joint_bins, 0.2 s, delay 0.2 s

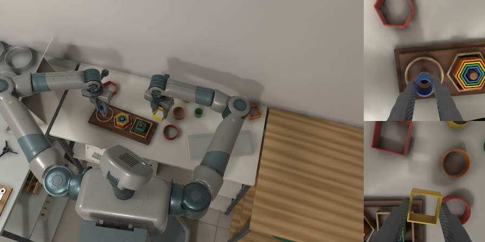R joints 83 21 -81 110 -94 98 -70, 530 -34 100, 0 0 -100, -38 -92 0, 51. L joints 101 49 -105 121 93 -81 60, 515 241 95, -1 -1 -100, -17 -98 1, 31. Torso joints 643. Base. Camera -227 -184 1633, 43 2 -90, 14 -99 4

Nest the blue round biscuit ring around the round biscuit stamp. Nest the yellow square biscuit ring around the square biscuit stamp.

128 115 126 128 127 129 130 94 128 128 128 128 128 128 128 54 128 128 128 128
